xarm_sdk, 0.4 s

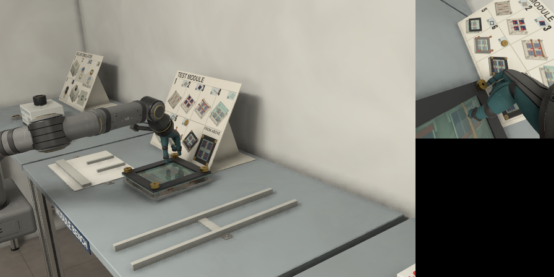R 628 -61 51, 0 0 -100, 86 51 0, 40, tips 13 4 105, 11 79 104, 5 36 62. Base. Camera -25 -1369 565, 49 82 -30, 84 -54 -8
arm.set_servo_cartesian([628.0, -60.7, 50.8, 179.9, 0.0, 120.4])
arm.set_gripper_position(426)
arm.move_thumb(12.6, 4.5, 104.9)
arm.move_index(11.0, 78.8, 104.2)
arm.move_middle(5.3, 36.2, 61.9)
base.move(0.0, 0.0, 0.0)

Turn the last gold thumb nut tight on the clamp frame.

arm.set_servo_cartesian([604.8, -66.5, 50.4, 179.9, 0.1, 120.3])
arm.set_gripper_position(396)
arm.move_thumb(12.6, 4.6, 104.9)
arm.move_index(12.7, 71.6, 105.3)
arm.move_middle(5.3, 36.7, 61.8)
base.move(0.0, -0.2, 0.0)
